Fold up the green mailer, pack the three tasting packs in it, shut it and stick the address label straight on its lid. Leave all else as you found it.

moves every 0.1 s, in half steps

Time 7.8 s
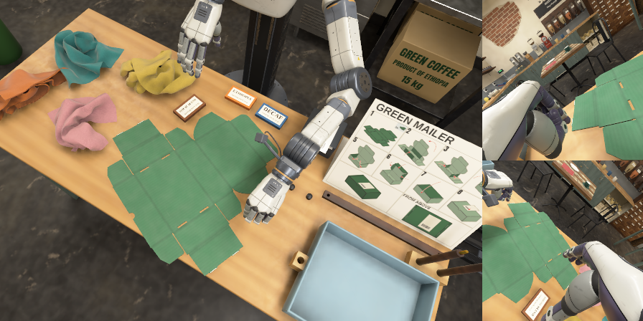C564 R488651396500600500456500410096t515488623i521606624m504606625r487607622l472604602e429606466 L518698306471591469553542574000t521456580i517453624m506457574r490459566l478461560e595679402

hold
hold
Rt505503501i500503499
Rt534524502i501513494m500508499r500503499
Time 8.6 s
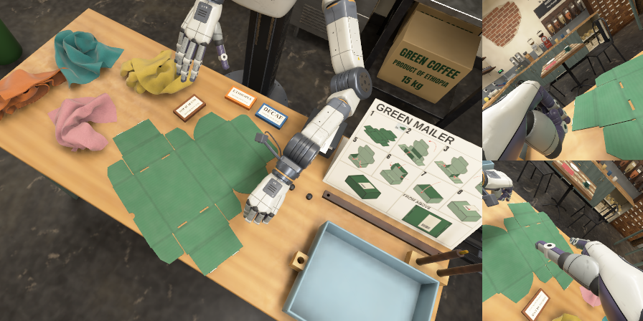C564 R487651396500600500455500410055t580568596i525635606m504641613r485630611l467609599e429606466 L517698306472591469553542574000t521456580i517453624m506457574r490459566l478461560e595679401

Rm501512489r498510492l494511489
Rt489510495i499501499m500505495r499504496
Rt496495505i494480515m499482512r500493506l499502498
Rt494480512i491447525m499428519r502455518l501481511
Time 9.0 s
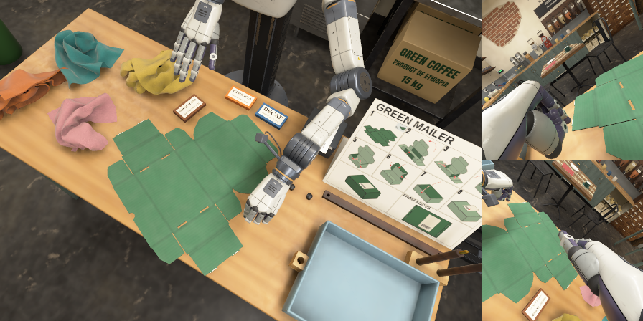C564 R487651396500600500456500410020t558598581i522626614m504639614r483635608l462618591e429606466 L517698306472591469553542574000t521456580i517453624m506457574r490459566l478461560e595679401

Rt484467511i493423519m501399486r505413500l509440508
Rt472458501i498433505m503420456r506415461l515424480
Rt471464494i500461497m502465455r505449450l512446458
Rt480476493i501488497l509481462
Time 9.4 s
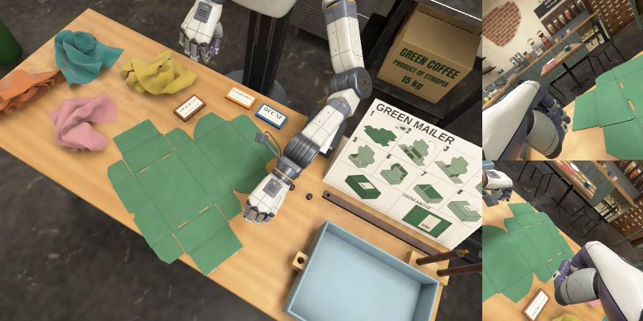C564 R488651396500600500455500410000t530553585i517549625m506544578r490540575l476539570e429606466 L517698306472591469553542574000t521456580i517453624m506457574r490459566l478461560e595679401

Rt491489497i500497499m500499493l503498486
Rt496497497i500501500r500500494l501500495
Rt497497498i500497499r500501495
R507504500501500495500i500498500
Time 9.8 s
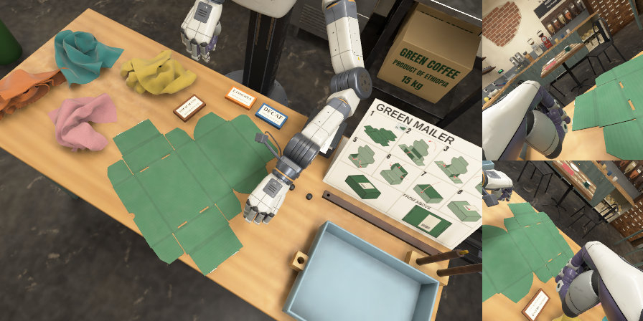C564 R488651396500600500456500410000t522545581i517549625m506544574r490540567l478538560e429606466 L517698306472591469553542574000t521456580i517453624m506457574r490459566l478461560e595679401

R515508502502502487500
R527514502503504477500e495510499
R538518505504504467500e494508501
R549518508507508458500e491512501
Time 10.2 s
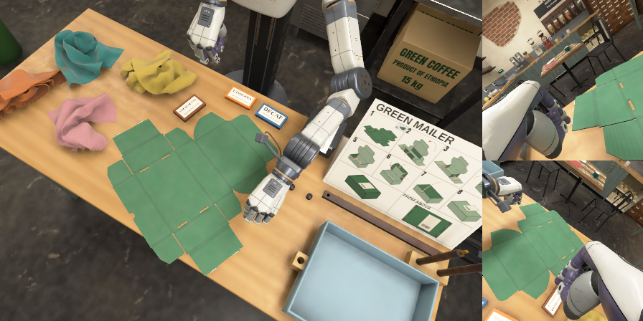C564 R495654397519598502454511412000t521544580i517546624m506544574r490540566l478538560e428608466 L517698306472591469553542574000t521456580i517453624m506457574r490459566l478461560e595679401

R560518510510512447500e489520497
R570512511514516438500e486526497
R577506514519518430500e485530498
R582494516523524423500e483534499
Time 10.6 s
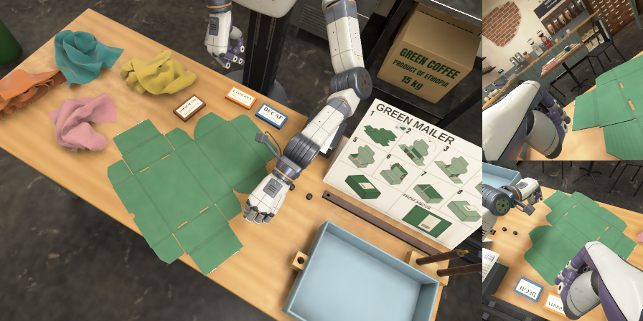C564 R512656400561579507456541420000t521544580i517546624m506544574r490540566l478538560e426613465 L517698306472591469553542574000t521456580i517453624m506457574r490459566l478461560e595679401

R584480515530530414500e483538499
R580464512537536407500e480538502
R570448507547540404500e479542504
R556434496556542399500e477546505
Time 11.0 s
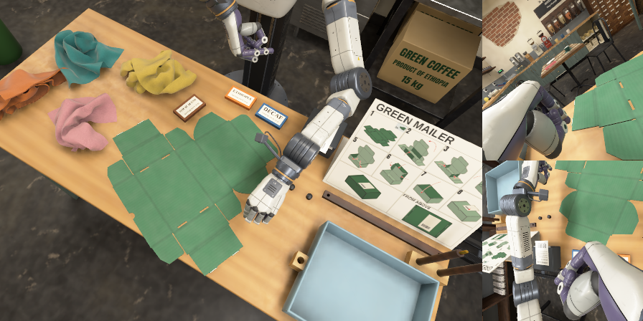C564 R529645401598522499480583449000t521544581i517546624m506544574r490540566l478538560e422620465 L517698306472591469553542574000t521456580i517453624m506457574r490459566l478461560e595679401

R536424483562546394500e479552504
R512420469571548394500e478554506
R486422457581548390500e479554508
R460432442584548388500e480554510
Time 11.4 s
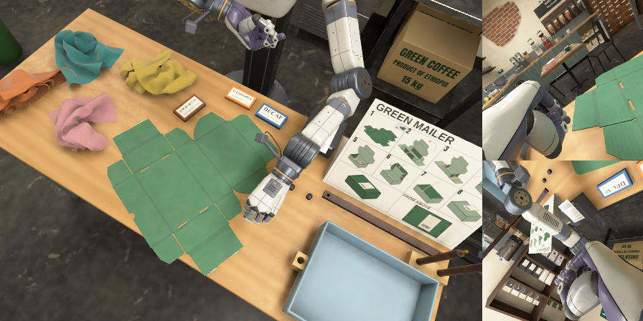C564 R530626392581459458543590494000t521544581i517546624m506544574r490540566l478538560e418630466 L518698306471591469553542574000t521456580i517453624m506457574r490459566l478461560e595679401

R435450432588548386500
R415474425591546387500
R397498422591544387500
R386526427588544386500
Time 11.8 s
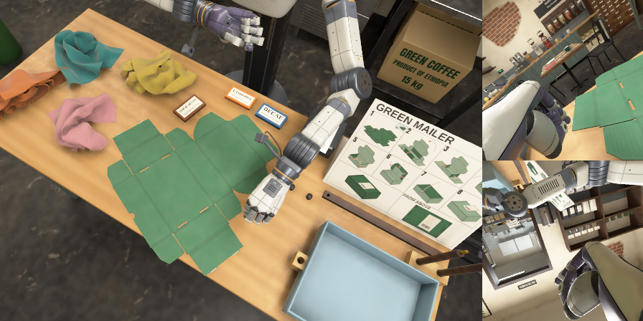C564 R509622375520460411596526510000t521544581i517546624m506544574r490540566l478538560e415641469 L518698306471591469553542574000t521456580i517453624m506457574r490459566l478461560e595679401

R379556435586544387500e485554518
R379580447584546388500
R384598463579548394500e490544518
R394614480573548400500e491546520
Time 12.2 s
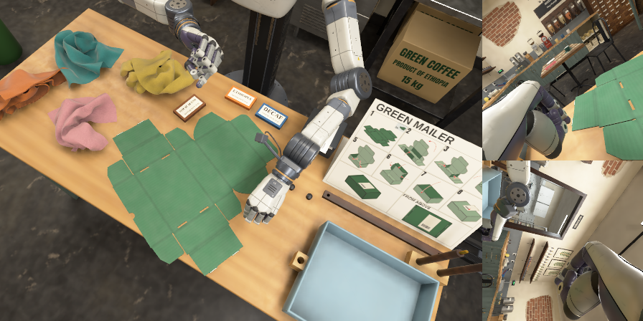C564 R482642365478520405583453471000t521544581i517546624m506544574r490540566l478538560e412651473 L517698306471591469553542574000t521456580i517453624m506457574r490459566l478461560e595679401

R404622495568550407500e493542519
R415624510563552415500e493538519
R427622523557552424500e494532518
R439616535552550431500e496528516
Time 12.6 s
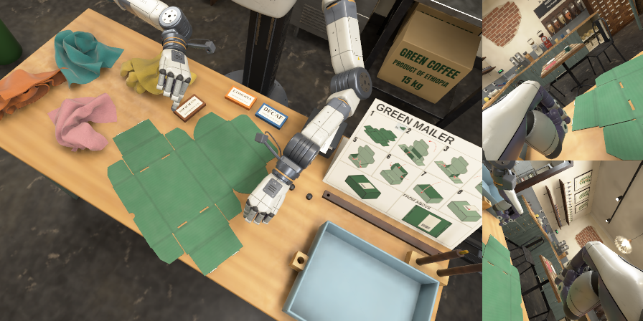C564 R467666368476567430536439430000t521544581i517546624m506544574r490540566l478538560e410659477 L517698306471591469553542574000t521456580i517453624m506457574r490459566l478461560e595679401

R449608543546548442500e494526518
R461596547541544452500e498524513
R470582546537540461500e497522514
R475566543531536467500e499516510
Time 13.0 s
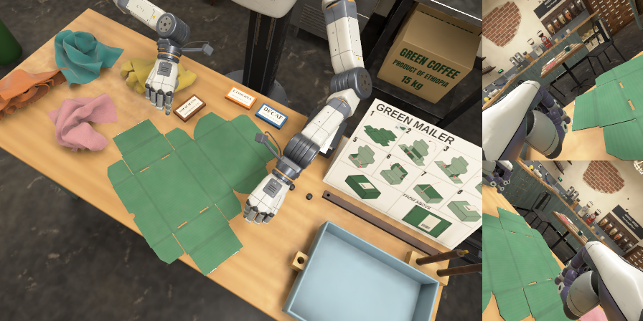C564 R458690380490592463486461409000t521544581i517546624m506544574r490540566l478538560e409664481 L517698306471591469553542574000t521456580i517453624m506457574r490459566l478461560e595679401

R481554537527530475500e498512508
R487540529520522483500e499508505
R494526520514514489500e499504503
R496514512508508493500
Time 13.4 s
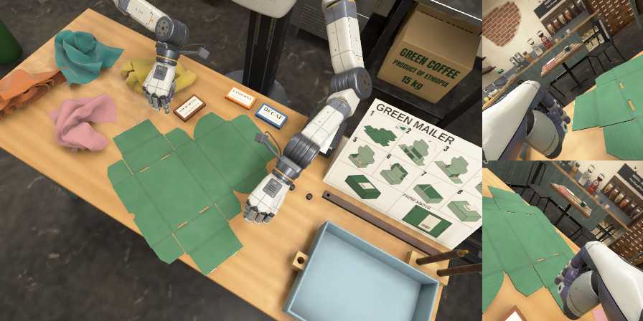C564 R456697386497597475469475408000t521544581i517546624m506544574r490540566l478538560e409667482 L517698306472591469553542574000t521456580i517453624m506457574r490459566l478461560e595679401

hold
hold
hold
hold
R498532497 L493532504
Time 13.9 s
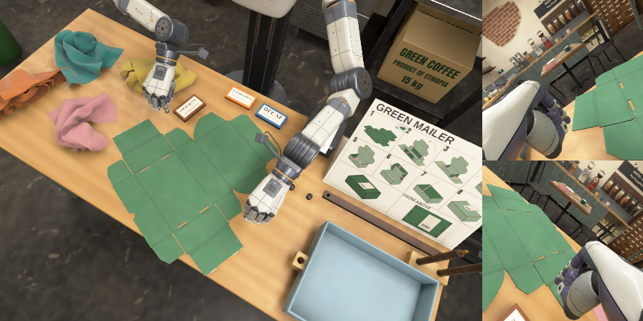C564 R456698386497597476467476408000t521544581i517546624m506544574r490540566l478538560e409667483 L517698306471591469553542574000t521456580i517453624m506457574r490459566l478461560e595679401

R496564493501500502500 L485564509
R493584492 L481582511
R495578491 L480576510
R499564494e508522505 L486562508
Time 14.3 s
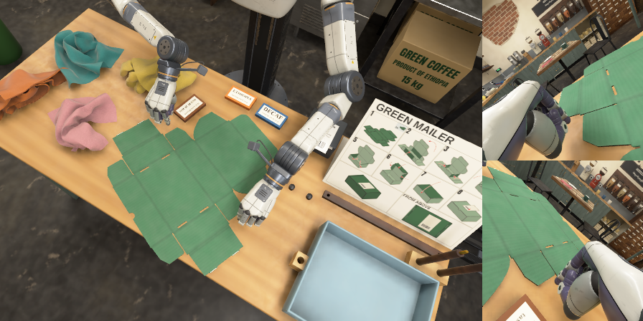C564 R454713385497597477468477408000t521544581i517546624m506544574r490540566l478538560e411674484 L514713308472591469553542574000t521456580i517453624m506457574r490459566l478461560e592685404

R504546495498500501500 L492546510
R511524487 L490524515502500499500
R518510480 L483510522503502498500
R515504482 L484502517
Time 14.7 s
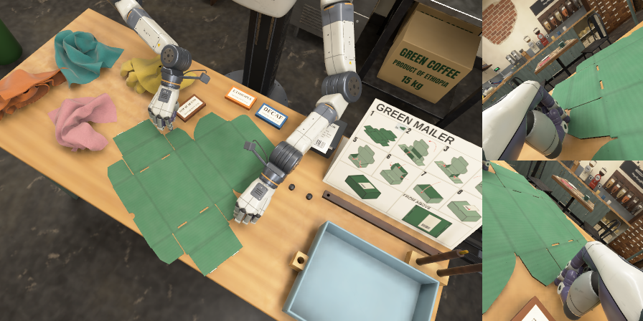C564 R456718382496597476467476409000t521543580i518543623m506544574r490540566l478538560e413676482 L512718311472591470554541574000t521456580i517449625m506457574r490459566l478461560e591688406

R510502489501498497500i500502501 L489502509503502501500
R508492493497494488500 L491492505508510509500
R508478493493490481500i499504502 L491478505512516516500i501505498
R501468495493490481500i499506502 L498468501511514514500i501504499
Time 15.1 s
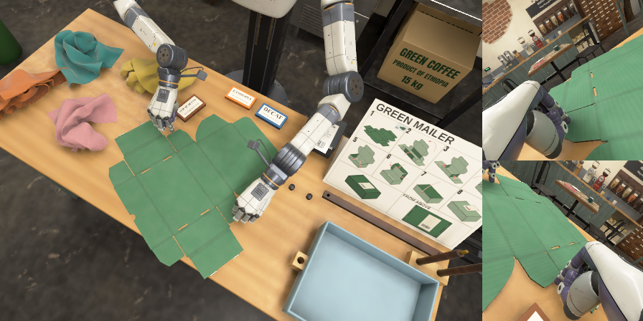C564 R457716381505596474469476408000t521544580i518546624m506544574r490540566l478538560e413676483 L511716312464591477556540572000t521456580i518454624m506457574r490459566l478461560e592686405

R501468497494492487500i499503501 L501468502508510509500i500499500
R496484505500500500500i500502501 L504484495500500500500i500499501
R489502513504506511500 L509502488493492492500i499498501
R490510518506510517500 L511510484488486488500
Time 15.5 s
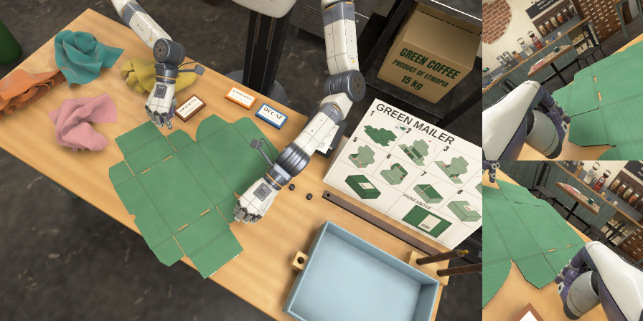C564 R456714382503597474469477408000t521544580i517548625m506544574r490540566l478538560e411675485 L512713310466591475556541573000t521456580i517452624m506457574r490459566l478461560e592684404

R490514518505510516500 L512514486488486488500
R495524510503506510500 L506524491493492492500
R498534501e505506497 L500532500
R509524488501500502500 L490526511
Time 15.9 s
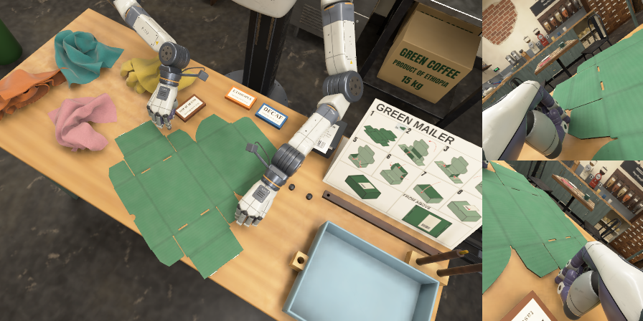C564 R455718384497597476467476409000t521544580i518547624m506544574r490540566l478538560e412676484 L513718309471591470554542574000t521456580i517452625m506457574r490459566l478461560e592686405

R517506478500498500500 L484508519502500499500
R513492483497494490500 L487494517509508506500i500501500
R504478491493490481500 L494482506513516513500
R499468494493490481500i499501500 L500468500511516514500e512472486
